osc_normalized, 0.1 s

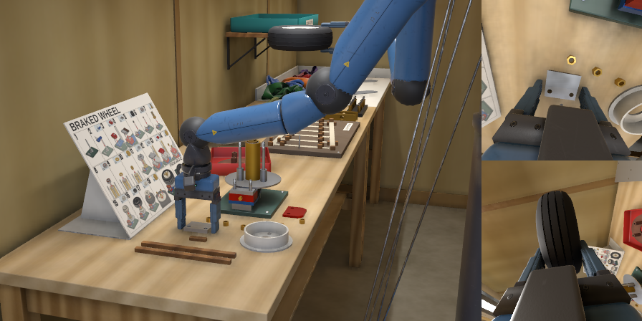R 334 -492 401, 100 5 0, 0 0 -100, 68. L 565 171 14, 0 0 -100, -100 9 0, 74. Camera 179 1456 556, 21 -94 -28, -98 -21 -1

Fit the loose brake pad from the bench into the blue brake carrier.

[0.000, 0.000, 0.000, 0.000, 0.000, 0.000, -0.23, 0.001, 0.002, 0.002, 0.000, 0.000, 0.000, 0.27]
